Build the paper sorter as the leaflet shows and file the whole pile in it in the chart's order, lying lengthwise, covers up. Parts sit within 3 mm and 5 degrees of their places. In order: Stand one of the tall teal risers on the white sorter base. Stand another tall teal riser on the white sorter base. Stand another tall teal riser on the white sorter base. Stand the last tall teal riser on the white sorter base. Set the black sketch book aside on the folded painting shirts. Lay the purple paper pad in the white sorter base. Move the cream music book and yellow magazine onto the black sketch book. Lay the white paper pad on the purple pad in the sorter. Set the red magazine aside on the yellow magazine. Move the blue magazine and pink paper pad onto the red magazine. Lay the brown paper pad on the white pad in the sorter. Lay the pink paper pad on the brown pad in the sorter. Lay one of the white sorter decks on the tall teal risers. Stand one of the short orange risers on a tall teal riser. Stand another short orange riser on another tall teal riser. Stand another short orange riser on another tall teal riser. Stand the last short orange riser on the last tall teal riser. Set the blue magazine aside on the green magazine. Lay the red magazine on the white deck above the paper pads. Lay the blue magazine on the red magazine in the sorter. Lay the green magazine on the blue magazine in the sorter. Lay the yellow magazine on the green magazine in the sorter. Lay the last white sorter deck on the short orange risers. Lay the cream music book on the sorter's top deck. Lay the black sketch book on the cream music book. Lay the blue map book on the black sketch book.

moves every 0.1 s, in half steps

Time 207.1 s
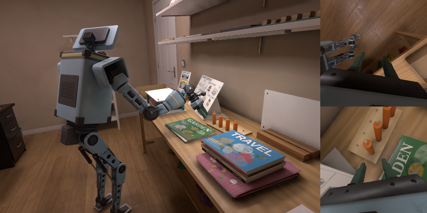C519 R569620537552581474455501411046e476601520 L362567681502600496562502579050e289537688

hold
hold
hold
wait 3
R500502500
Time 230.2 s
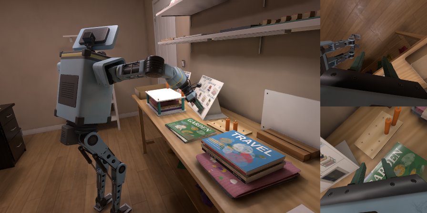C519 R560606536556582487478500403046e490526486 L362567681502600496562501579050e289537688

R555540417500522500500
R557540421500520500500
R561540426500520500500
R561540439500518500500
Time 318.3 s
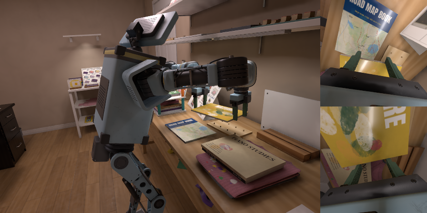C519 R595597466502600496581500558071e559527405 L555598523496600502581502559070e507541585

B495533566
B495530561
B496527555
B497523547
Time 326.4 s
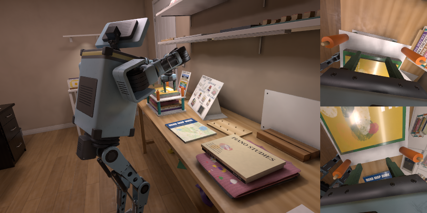C519 R511589603504600498594497533070e529516528 L484592680501600500594499533070e416539644

R522490401502502501500 L468468473500492500480
R524498395 L457472460500490500500e434488521
R524502395503502502500 L448476453500488500500e430488520
R525502396503504502500 L446478449498486499500e428492516
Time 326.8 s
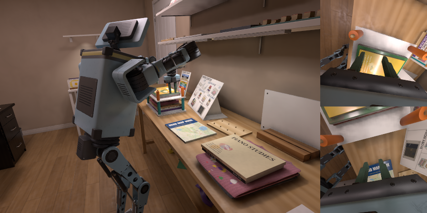C519 R516587581503600500595497532030e541511508 L477585673501600500592499539050e402537648

R525502396503504502500 L446478449497486500500
R527500398504502501500e529498392 L449478449497488500500
R529500399506502502500e522500384 L452480451497488500500
R533496400505504504500e516508379 L457484458497488500500
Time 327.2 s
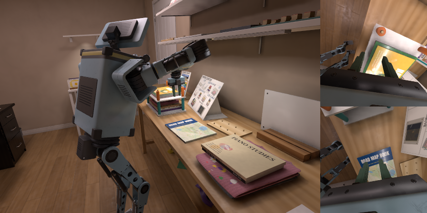C519 R523587556502600506595497530030e547511483 L464580660502600499587499549050e389536650

R533496400505504504500e508518376 L465488466497490500500
R536492402506504502500 L475486476497492500500
R537492400506504502500 L482492484
R539492402506504502500 L490500490499498502500
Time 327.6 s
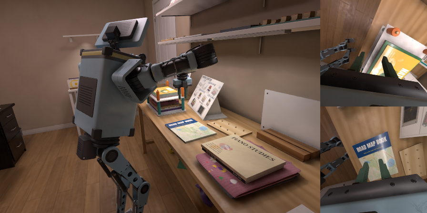C519 R530586534500599511596497526030e547517454 L458577655501600497584500554050e383535650

R541488406506504502500
R543486407505504504500
R543484407505502504500
R541484416504502501500
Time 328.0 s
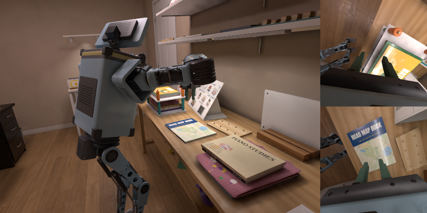C519 R540583513498599516597498524030e538530427 L457577654501600497584501554050e382535650

R537486428504504501500
R531490446
R522492464502502501500
R512496481
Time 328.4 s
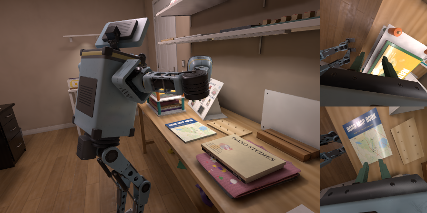C519 R546580501498598519598498521030e529539416 L457577654501600497584501554050e382535650

R504498495
hold
hold
hold
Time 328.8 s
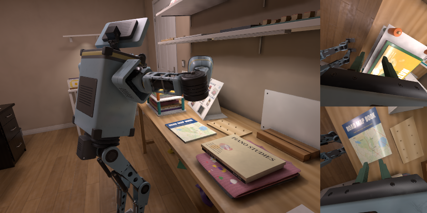C519 R547580500498598518598498521030e529539416 L457577654501600497584501554050e382535650

B500497501
B501493503
B501489506
B501484508
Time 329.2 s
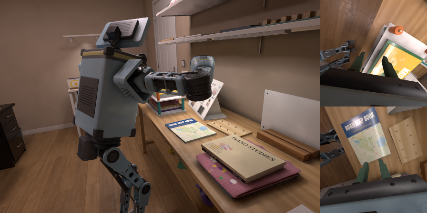C519 R549580499498598518597498522030e532539415 L458577652501600497583501555050e383535648

B501479510
B502475511
B502472513
B502470515
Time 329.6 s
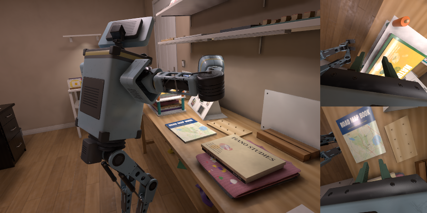C519 R558580496497598518597498526030e543539412 L462577646501600497581501558050e386535640

B502467516
B503465517
B503464517
B503463517
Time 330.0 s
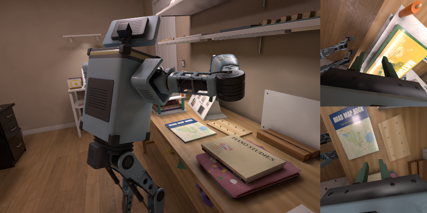C519 R570580493496598518595498531030e559539408 L466577637501600497578501563050e391535628

B503463518
B503464518
B502466517
B502467515
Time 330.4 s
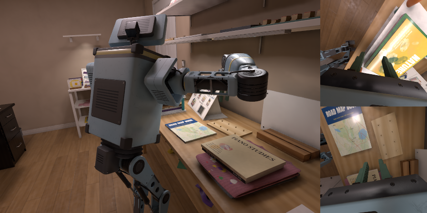C519 R582580491495598518594498535030e576539405 L471577630501600497575501566050e397535615

B502469514
B502473513
B502476512
B502480510
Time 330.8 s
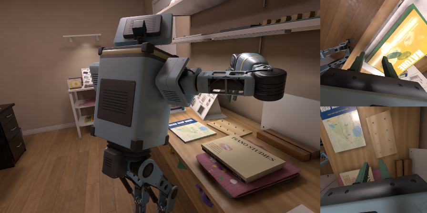C519 R592580489495598518592498539030e590539403 L475577623501600498572501569050e402535606

B501484508
L499500502 B501489505
B500493503
hold
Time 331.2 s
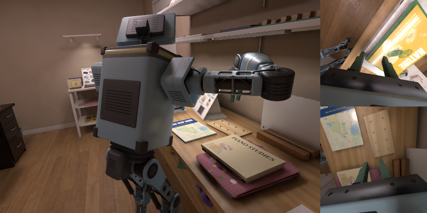C519 R596580488494598518591498541030e596539403 L477577621501600498571501570050e404535602

hold
hold
hold
hold
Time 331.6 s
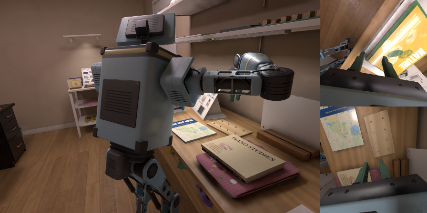C519 R596580488494598518591498541030e596539403 L477577621502600498571501570050e404535602

hold
hold
R514496491 L493496490500498500500
R530492480502500501500 L484492478500496500500
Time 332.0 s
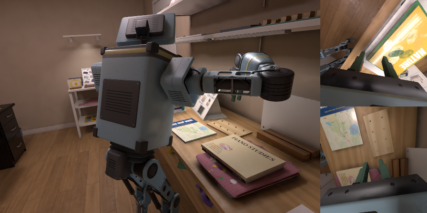C519 R597580488494598518591498541030e595539402 L476577620501600497571501571050e404535602

R547490468503502502500 L477488468500494500500
R560486460 L471484458500492500500
R572484454503502502500 L464480448500490500500
R579482452506502502500 L459478442500488500500
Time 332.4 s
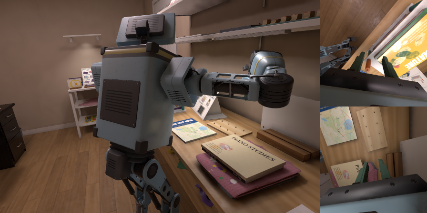C519 R612576478493598520592499539030e592543397 L469573609502600498565501576050e396534599

R581482449506504502500 L459478439499486502500
R581480449504504501500e495510496 L459478442499486502500
R583482450503504502500e500506503 L464482451499490502500e466486485
R583482450503504502500 L471486458499492502500
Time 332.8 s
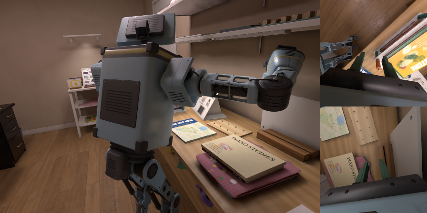C519 R630572467491597524593500536030e590545396 L461568597501600498558501581050e388533596

R583480450504502501500 L478488469
R583482453504502501500 L484494478498498499500
R583482453504504501500 L493496490498498499500
R582482451504504501500
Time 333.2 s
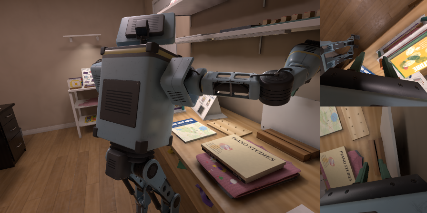C519 R648568455490595528594500534030e593541398 L458567593501600497557501582050e384532594

R574484458
R564486465500502500500
R549488474500502500500
R533492482
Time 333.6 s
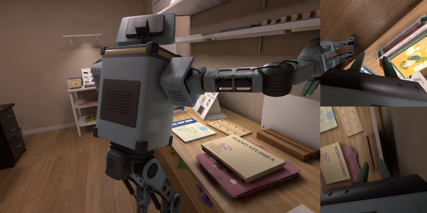C519 R660565449489595529594501533030e597536405 L458567593501600497557502582050e384532594

R516496492
hold
R502500501
hold
R504500501
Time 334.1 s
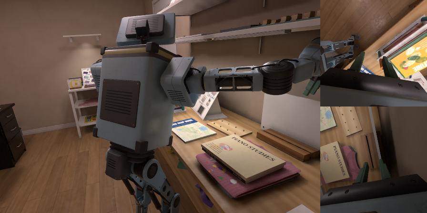C519 R662565448489595529594500533030e598534406 L458567593501600497557502582050e384532594

R514506501
R526512502501500498500
R525518504
R516524505
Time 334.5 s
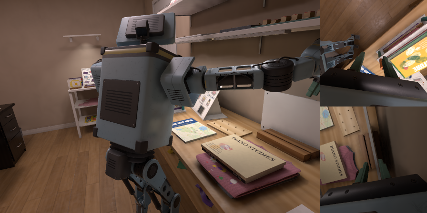C519 R666567448490595529594500534030e600533410 L458567593501600497557502582050e384532594

R506534509498502499500
R498542513
R496546515
R498544513
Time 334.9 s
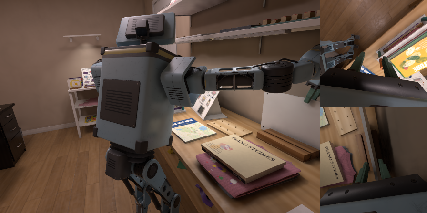C519 R666575450490595529594500533030e600535409 L458567593501600497557502582050e384532594

R496538512
R496530509
R498518506
hold
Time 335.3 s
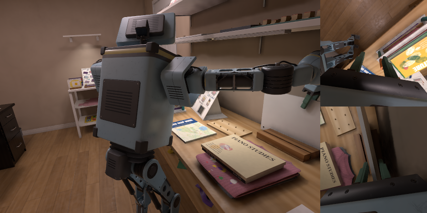C519 R666583453490595529594500533030e599536409 L458567593501600497557502582050e384532594

hold
R501498498500500500470
hold
R500500500
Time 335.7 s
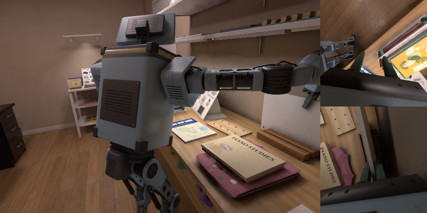C519 R666583452490595529594500533008e599536409 L458567593501600497557502582050e384532594

hold
hold
hold
R500482500
R500464500
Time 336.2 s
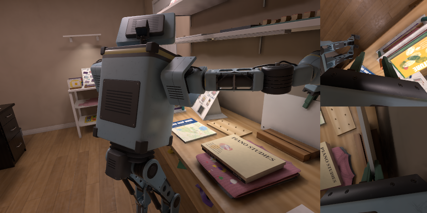C519 R666582452490595528594500533008e599536409 L458567593501600497557502582050e384532594

R499446502
R498438503
R487444510506500495500
R474460518508498489500
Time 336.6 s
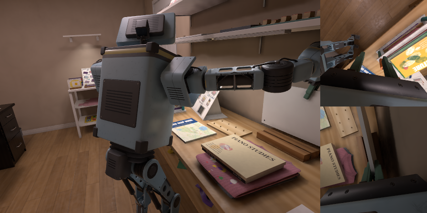C519 R665570453492595529594498533008e599534409 L458567593501600497557502582050e384532594

R456472529509498484500
R442480541510498483500
R434488548512496481500
R433494549513496480500
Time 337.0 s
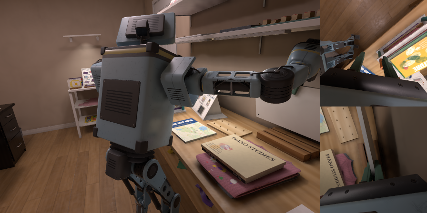C519 R655566460504594534593484533008e592540398 L458567593501600497557502582050e384532594

R433500549511496478500e466536465
R434504548512496477500
R436502552515496476500
R439500551512496477500
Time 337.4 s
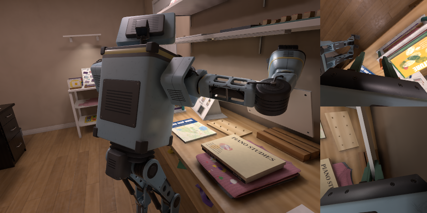C519 R641567471520588542587464533008e585547390 L458567593501600497557502582050e384532594

R450498547511496478500
R460498543512496481500
R472498531508498486500e492514494
R482496521506498489500
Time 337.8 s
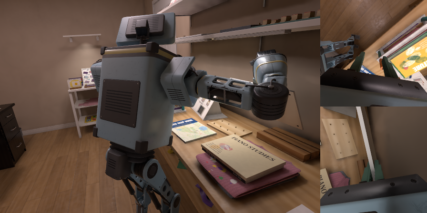C519 R630567482533580550579448532008e583550388 L458567593501600497557502582050e384532594

R492494511
R498498503504498498500
R500496500
hold
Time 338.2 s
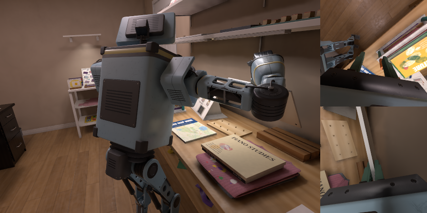C519 R629567483534579551578446532008e583550388 L458567593501600497557502582050e384531594

hold
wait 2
R499496502
hold
hold
